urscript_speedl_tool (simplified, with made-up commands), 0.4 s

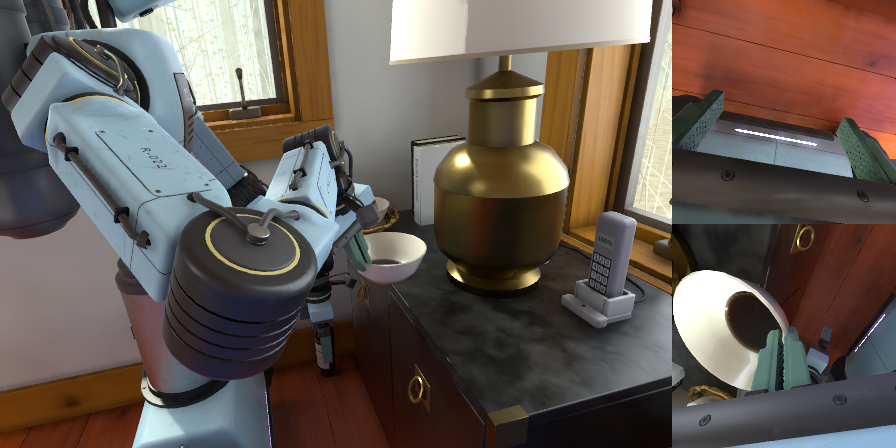R 18 304 600, 27 93 25, -65 37 -66, 3. L -83 592 774, 0 100 0, 23 0 -97, 110. Camera 955, -3 36 93, 100 8 0

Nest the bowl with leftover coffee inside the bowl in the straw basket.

right: speedl(in_tool([-0.145, -0.159, 0.030, 0.02, -0.15, -0.39]), a=5)
right: rq_move(255)
left: speedl(in_tool([0.000, 0.000, 0.000, 0.00, 0.00, 0.00]), a=5)
left: rq_move(0)
